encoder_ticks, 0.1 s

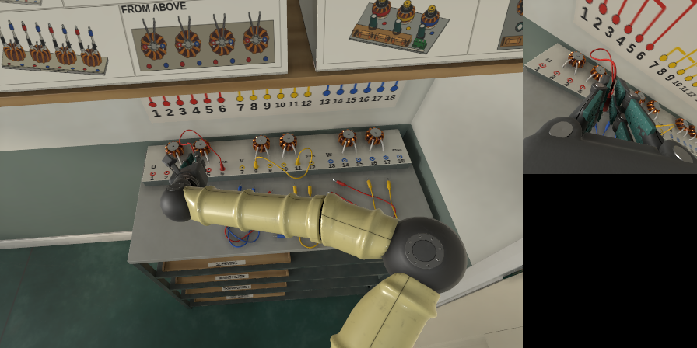R joints 116 27 69 119 45 64 79, 772 74 230, 82 22 -53, 39 -89 24, 11. Torso joints 588. Base. Camera 302 -233 965, 53 13 -84, 20 -98 -3
3373,2360,2835,3401,2557,2774,2944,11,588,0,0,2048

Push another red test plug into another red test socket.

3327,2356,2841,3387,2345,2802,3057,6,588,0,0,2048
